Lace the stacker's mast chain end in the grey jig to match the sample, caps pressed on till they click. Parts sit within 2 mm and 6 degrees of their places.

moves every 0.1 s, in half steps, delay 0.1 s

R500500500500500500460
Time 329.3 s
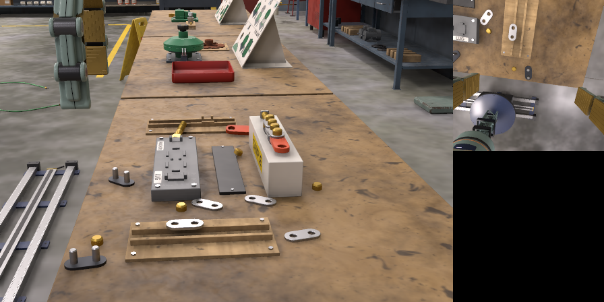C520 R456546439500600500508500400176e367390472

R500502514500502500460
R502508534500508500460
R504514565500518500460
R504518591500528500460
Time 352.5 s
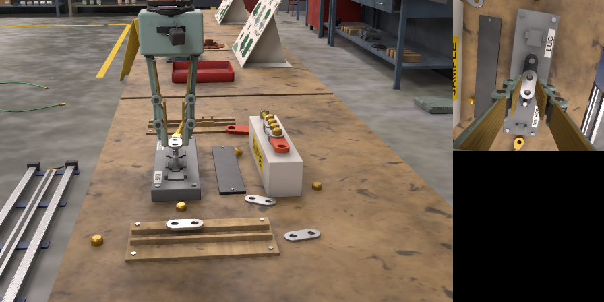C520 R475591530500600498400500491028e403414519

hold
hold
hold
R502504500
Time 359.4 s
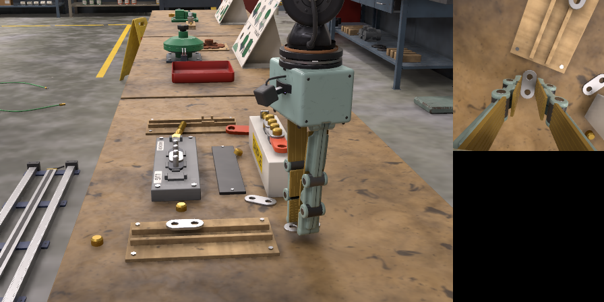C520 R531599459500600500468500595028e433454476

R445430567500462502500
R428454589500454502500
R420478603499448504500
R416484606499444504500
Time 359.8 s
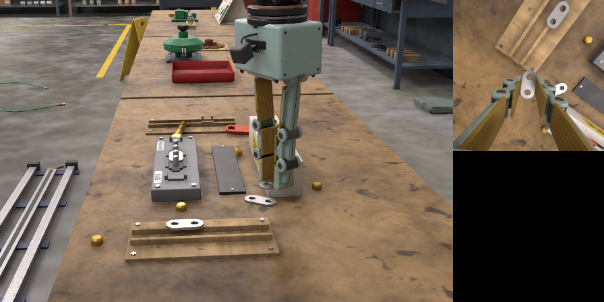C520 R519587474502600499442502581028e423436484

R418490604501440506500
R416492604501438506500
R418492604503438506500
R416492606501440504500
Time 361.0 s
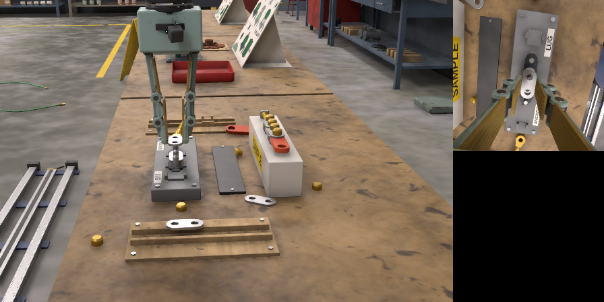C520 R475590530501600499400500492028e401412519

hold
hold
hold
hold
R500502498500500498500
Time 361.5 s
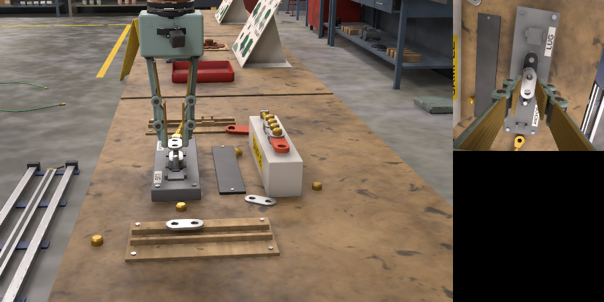C520 R475591530500600500400500491028e403414518

R500504498499500496500
R500508498
R500510500500500498500
R500512500
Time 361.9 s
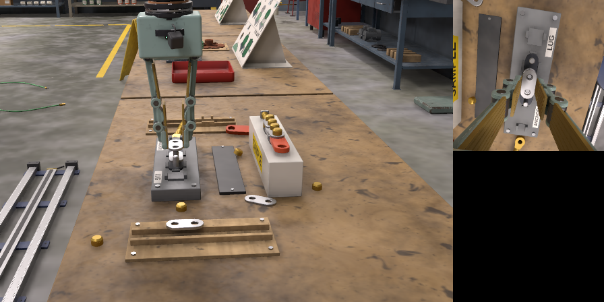C520 R475592530502600500400502491028e403414518

R498512500
R500512500
R500512500
R500512500
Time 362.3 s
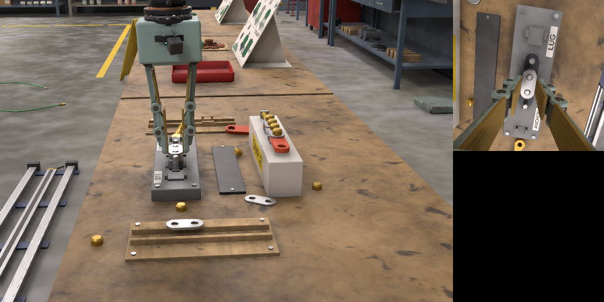C520 R475594530502600500400502491028e404415518

R500512500
R500512500
hold
hold
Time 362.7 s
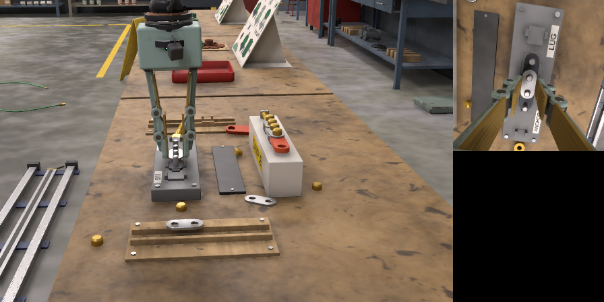C520 R475597530502600500400502491028e405416519

hold
R500500500
hold
hold
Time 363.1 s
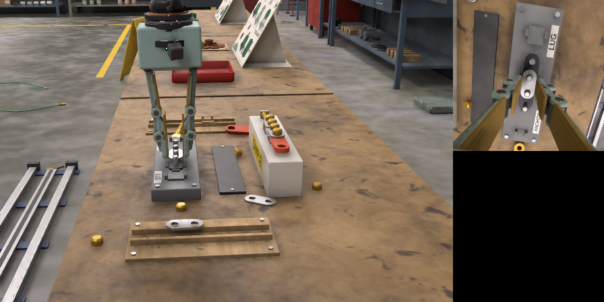C520 R475597530502600500400502491028e405416519

hold
R500500500500500500510
R500500500500500500507
hold
hold
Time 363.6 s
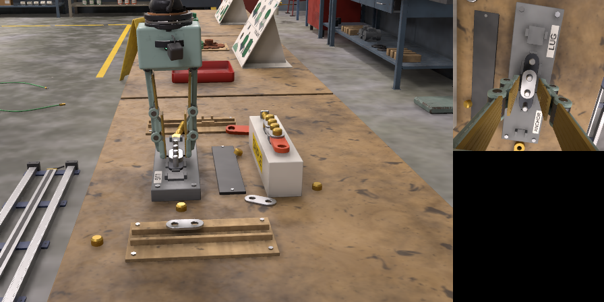C520 R475597530502600500400502491039e405416519

R500494500
R500480500
R498464512500502500492
R498454550502506500500
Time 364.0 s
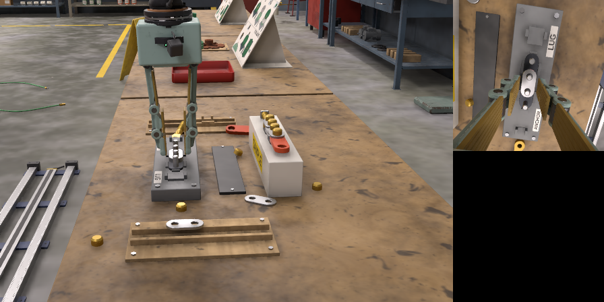C520 R475594530502600500400502491033e404415518

R496458590506510501500
R495476618508514501500
R493496628510516503500
R492508636512518504500
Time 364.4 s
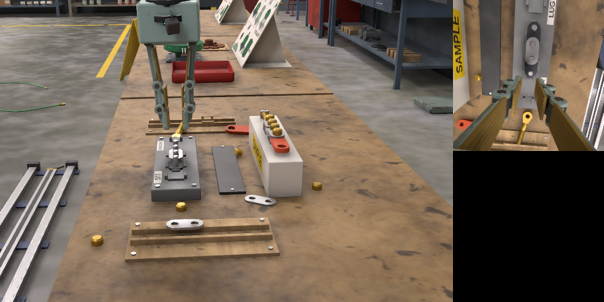C520 R474587549502600504400502500028e399412526

R492514636512518502500
R493520632512516502500
R495528616512512502500
R496540578510508501500
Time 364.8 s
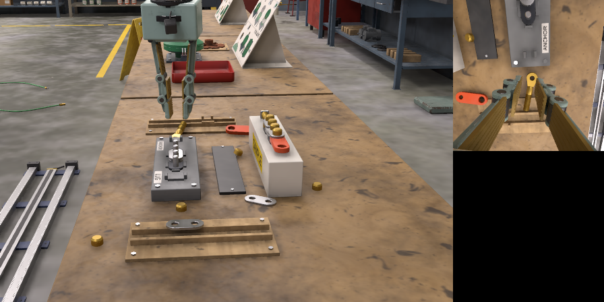C520 R473590577501600509401500512028e399416540

R497542538
R498528514
hold
R500498498504502499500
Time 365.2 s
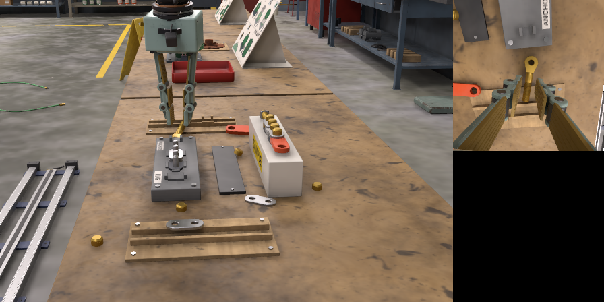C520 R472597585501599511401499515028e402421546

hold
R500502500502500500500
hold
hold
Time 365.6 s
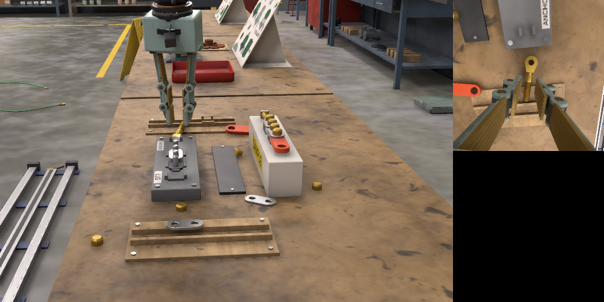C520 R472596585501599513401500515028e402421546

R500516502
R501532504
R501538506
R499530504
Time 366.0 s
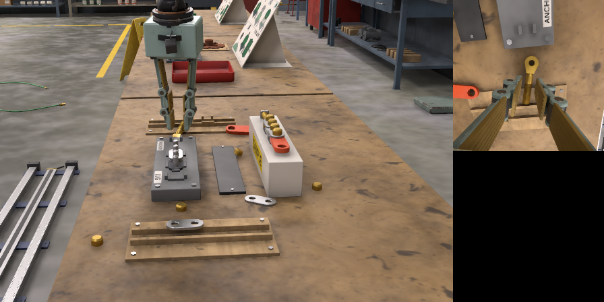C520 R473601585501599513401499515028e404423546

R500516502
hold
hold
R500500500500500500479
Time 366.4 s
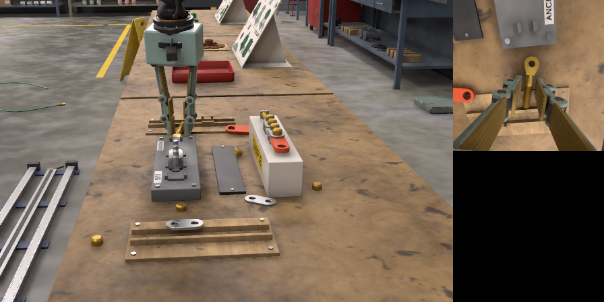C520 R473604586501599513401499515028e406426548

hold
hold
hold
hold
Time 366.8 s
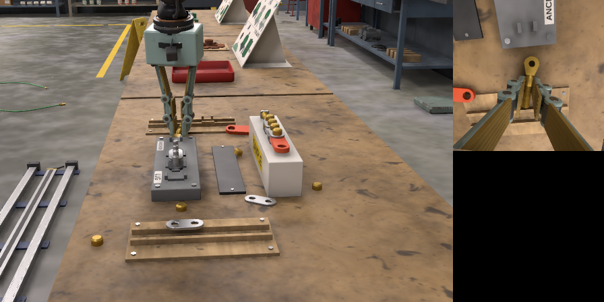C520 R473604586501599513401499515015e406426548

hold
R500482500
R501462496
R499436480496494499500
R501426460492488499500
R502438424490482501500
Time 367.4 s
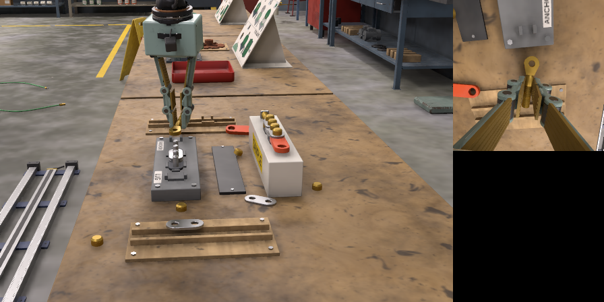C520 R473597584502599512401500514015e402421546

R504464396488478502500
R505488382486478502500
R503500385486480502500
R503514416488486500500
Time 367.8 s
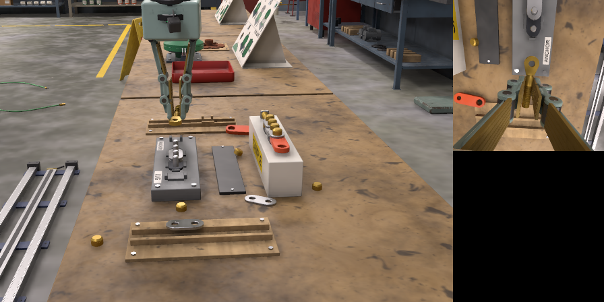C520 R473588565501600506400501499015e399414536

R502524450492492501500
R501520478
hold
hold
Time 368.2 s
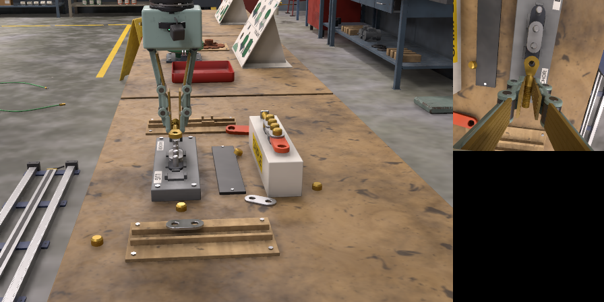C520 R473591552500600501400500492015e402415531

hold
hold
R500502500498500500500
R500506500
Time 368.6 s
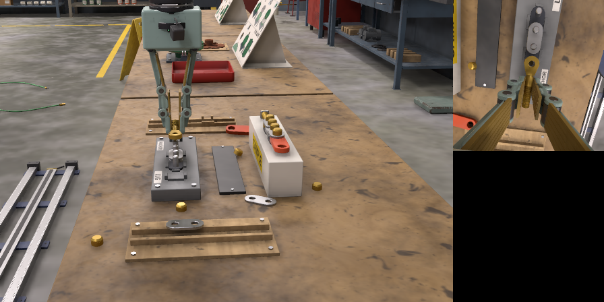C520 R473591552500600500400500492015e402415532

R500508502498502500500
R500510500
R500510500
R500510500
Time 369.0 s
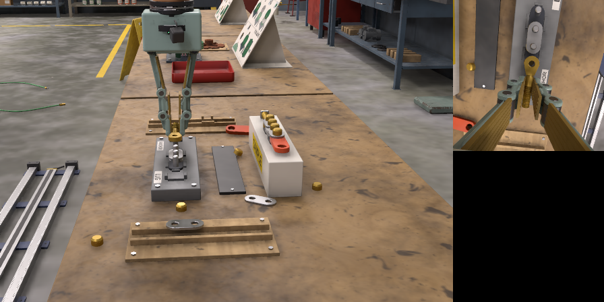C520 R473593553500600499400500493015e403417533

R500510500
R500510500
R500512500
R500510500
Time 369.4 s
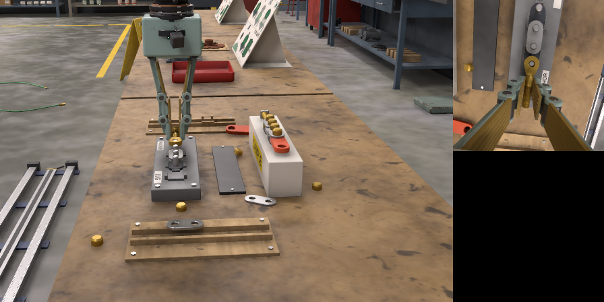C520 R473596553500600499400500493015e404418533

R500512500
R500512500
R500510500
hold
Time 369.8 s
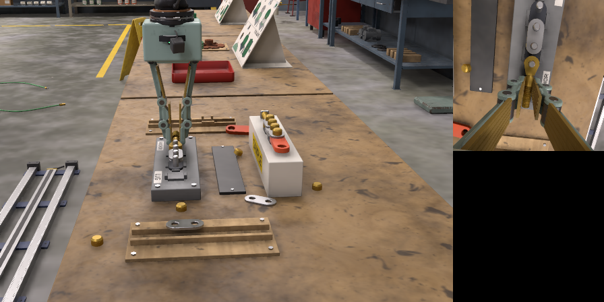C520 R474598553500600499400500493015e405419533

hold
R500500500
hold
hold
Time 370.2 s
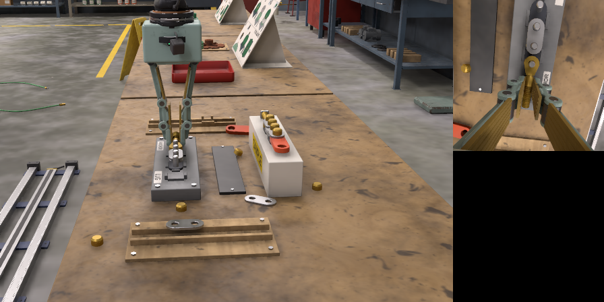C520 R473598553500600499400500493015e405419533

hold
R500500500500500500510
R500500500500500500508
hold
hold
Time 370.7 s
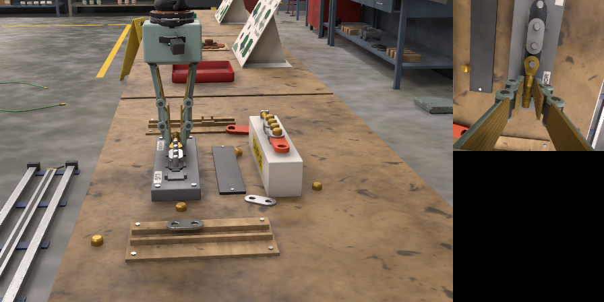C520 R474598553500600499400500493023e405420533

R500496500
R500482500
R505466505500492498518
R525452523502476498500
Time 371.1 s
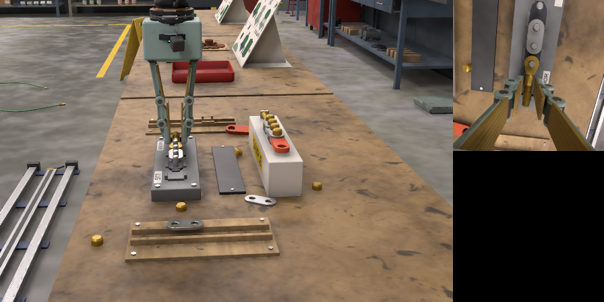C520 R474596553500600499400500492023e405419533

R547454540502458498500
R561470554502446498500
R565488559504440497500
R567498559505436495500
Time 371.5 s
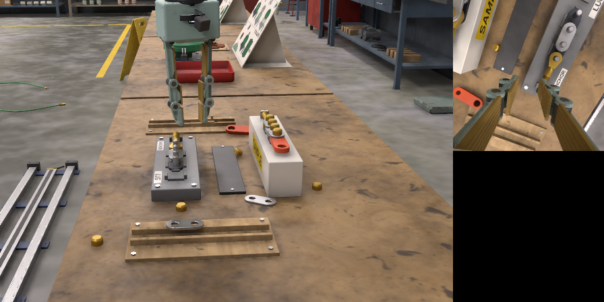C520 R483588561502600501408502461041e403418535

R563502555505436493500
R561504554505436491500
R560506552505436491500
R563508555506436489500
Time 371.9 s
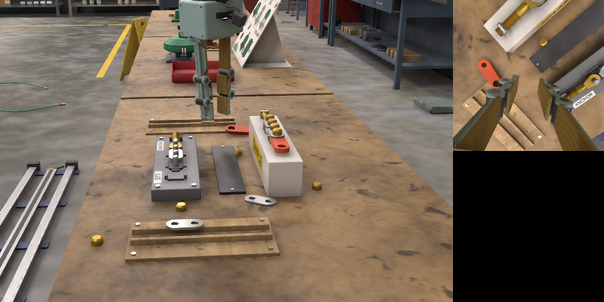C520 R496588572504600505435506424041e409425540

R565510557504438488500
R569516561504440488500
R565524559504446488500
R545538540503462490500
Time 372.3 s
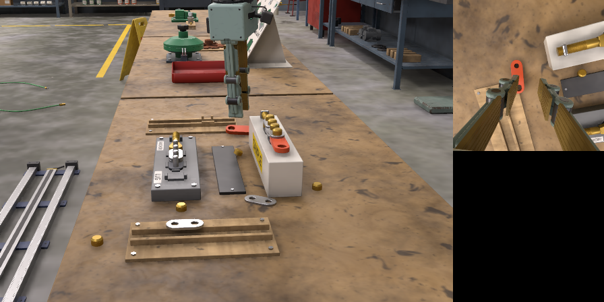C520 R510590585506599508475509404041e415434544

R522538519503478492500
R507524507
R500508502
R498500500502500496500
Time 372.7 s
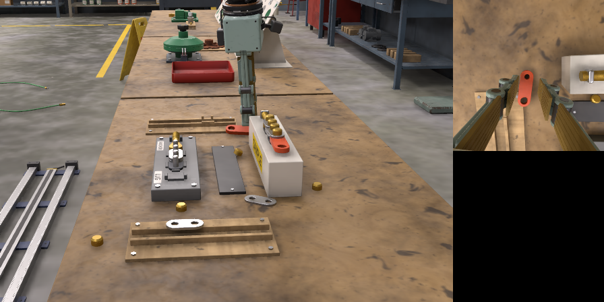C520 R515596588508599510490511401041e419442547

hold
hold
R499516504
R499532508
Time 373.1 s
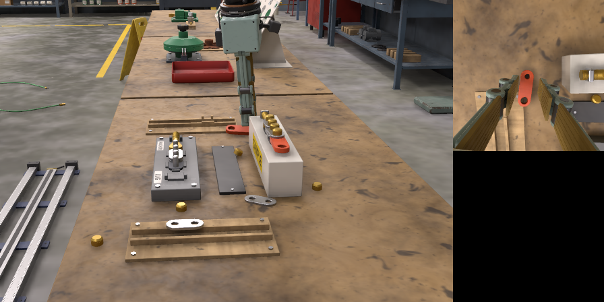C520 R515596588509599511490512401041e419441547

R499538510
R499526508
R499514506500500500500
hold
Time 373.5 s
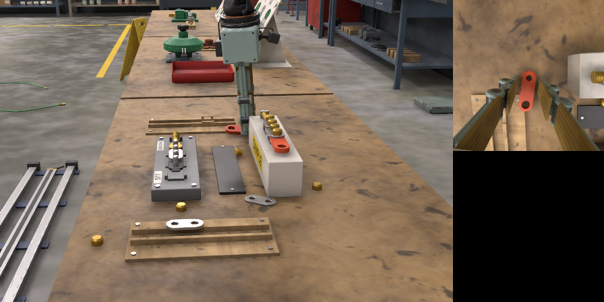C520 R514603590509599511490511401041e421445549

R500502500
R500500500500500500476
hold
hold
hold
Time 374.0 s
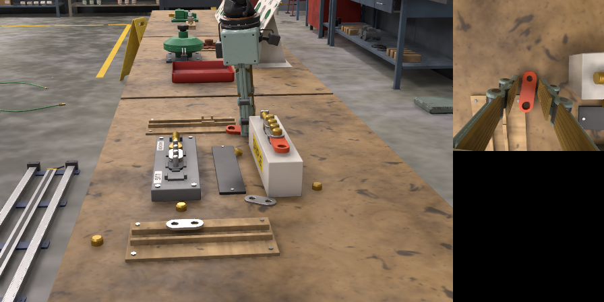C520 R514604590508599510490511401036e421445549

hold
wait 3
R500482500
R500460498500496500500
R495430491498486498500
